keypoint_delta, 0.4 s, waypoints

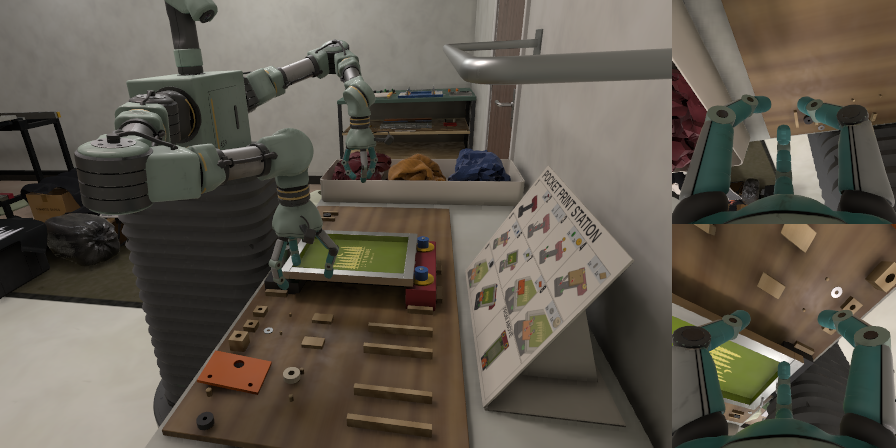R -89 411 741, 2 100 2, -98 1 18, 85, tips 0 -50 146, 44 25 147, -43 25 146. L 59 380 1274, 0 100 -1, 14 -1 -99, 36, tips 0 26 146, 22 -13 147, -22 -13 146. Base. Camera 521, -2 39 92, 100 6 0

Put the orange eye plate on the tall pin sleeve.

R498501495504500500496501502t500500500i500500500m500500500 L498498495500500496499500505t500500500i500500500m500500500 B483423500
